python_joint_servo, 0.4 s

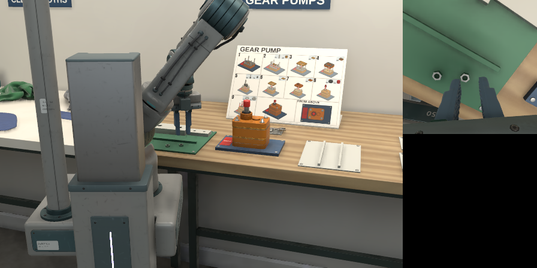R joints -76 -40 -80 139 -48 60 10, 330 -124 50, 0 0 -100, 30 -95 0, 23. Torso joints 449. Camera -1068 -212 492, 95 2 -31, 2 -100 -1
arm.servo_j([-1.321, -0.704, -1.400, 2.424, -0.834, 1.046, 0.167])
arm.gripper.move(0.023)
torso.move(0.449)

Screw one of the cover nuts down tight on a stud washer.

arm.servo_j([-1.373, -0.722, -1.448, 2.457, -0.879, 1.013, 0.123])
